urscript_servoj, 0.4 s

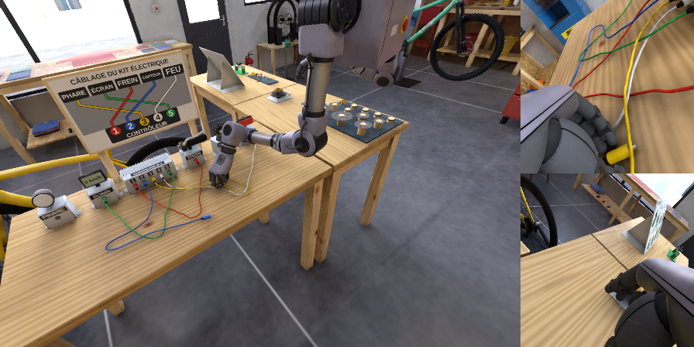R joints -12 26 133 18 -82 18, 400 -330 214, 0 2 -100, 100 0 0, 96, tips 15 -12 123, 26 106 124, 5 106 125, -16 106 122, -40 102 103. L joints -6 6 88 -31 -85 98, 351 417 15, 2 -1 -100, 6 -100 1, 22, tips 15 -28 125, 22 -65 125, 5 -65 125, -11 -40 66, -27 -38 60. Torso joints 619. Base. Camera -300 865 672, 53 -57 -63, -77 -64 -7
servoj([-0.2092, 0.4508, 2.3296, 0.3102, -1.4270, 0.3215]) # right
rq_move(0) # right
set_thumb([0.015, -0.012, 0.123]) # right
set_index([0.026, 0.106, 0.124]) # right
set_middle([0.005, 0.106, 0.125]) # right
set_ring([-0.016, 0.106, 0.122]) # right
set_little([-0.040, 0.102, 0.103]) # right
servoj([-0.1116, 0.1037, 1.5390, -0.5331, -1.4758, 1.7162]) # left
rq_move(196) # left
set_thumb([0.015, -0.028, 0.125]) # left
set_index([0.022, -0.065, 0.125]) # left
set_middle([0.005, -0.065, 0.125]) # left
set_ring([-0.011, -0.040, 0.066]) # left
set_little([-0.027, -0.038, 0.060]) # left
set_torso([0.619])
set_base([0.000, 0.000, 0.0000])

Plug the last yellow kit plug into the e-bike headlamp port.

servoj([-0.2116, 0.4606, 2.3307, 0.3151, -1.4242, 0.3279]) # right
set_index([0.026, 0.105, 0.124]) # right
servoj([-0.1120, 0.1062, 1.5389, -0.5113, -1.4745, 1.7140]) # left
rq_move(222) # left
set_thumb([0.015, -0.034, 0.125]) # left
set_index([0.022, -0.061, 0.126]) # left
set_middle([0.005, -0.061, 0.126]) # left
set_little([-0.027, -0.038, 0.059]) # left
